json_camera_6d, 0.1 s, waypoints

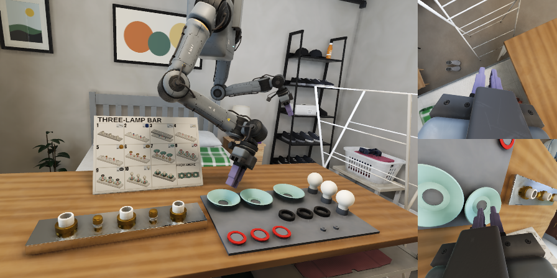R 83 157 836, -43 90 -12, -60 -38 -71, 16. L 492 -155 1422, 42 87 24, -29 38 -88, 14. Base. Camera 446, 8 -96 -26
{"right": {"position": [0.083, 0.157, 0.836], "rotation": [0.678, 0.233, -0.697, -0.597, -0.380, -0.707], "gripper": 0.016}, "left": {"position": [0.492, -0.155, 1.422], "rotation": [0.856, -0.302, -0.420, -0.294, 0.383, -0.876], "gripper": 0.014}, "base": [0.000, 0.000, 0.000]}

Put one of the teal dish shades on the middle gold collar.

{"right": {"position": [0.082, 0.151, 0.870], "rotation": [0.835, 0.200, -0.513, -0.394, -0.435, -0.810], "gripper": 0.016}, "left": {"position": [0.492, -0.155, 1.422], "rotation": [0.856, -0.302, -0.420, -0.295, 0.383, -0.876], "gripper": 0.014}, "base": [0.000, 0.000, 0.000]}
